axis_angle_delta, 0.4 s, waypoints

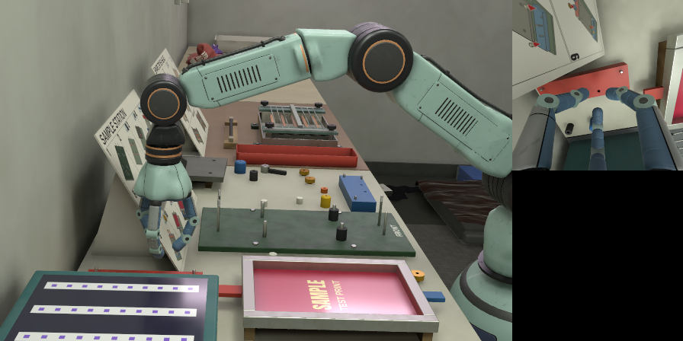R 598 -113 92, 0 0 -100, -50 86 0, 30, tips 0 -23 146, 20 11 147, -20 12 146. Base. Camera 803 924 561, -32 -90 -30, -95 32 5

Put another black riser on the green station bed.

position: 0.0 0.0 0.0; gripper: 3.1; thumb: 0.0 0.0 0.0; index: 0.0 0.0 0.0; middle: 0.0 0.0 0.0
base: 0.5 0.5 0.2
